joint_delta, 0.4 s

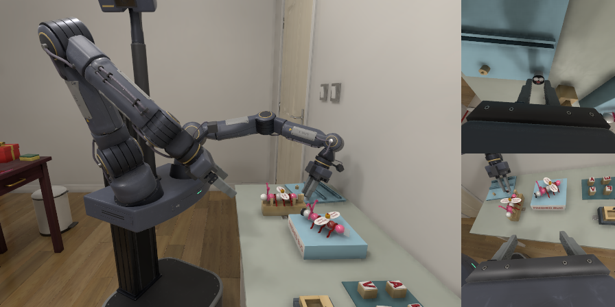R joints 23 4 15 126 40 29 97, 424 -165 199, 47 54 -70, 64 -75 -15, 89. L joints 24 72 48 45 132 -97 47, 578 239 42, -34 -25 -91, 57 -82 0, 25. Torso joints 452. Base. Camera 710 -710 442, -43 86 -25, 89 45 0

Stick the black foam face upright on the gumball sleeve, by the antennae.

L499500500499500499500497 B500500500
